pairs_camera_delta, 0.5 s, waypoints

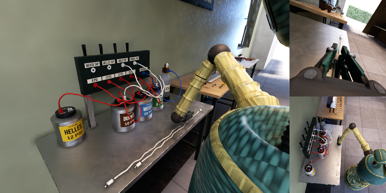R 384 149 1181, 67 -1 75, 72 26 -64, 14. Base. Camera 638, 0 -92 -39

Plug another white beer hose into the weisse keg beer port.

position x=+0 y=+1 z=+0 rotation rx=+0.1 ry=-0.1 rz=+0.2 grip=+15 | base forward=+0 left=+0 turn_left=+0.0
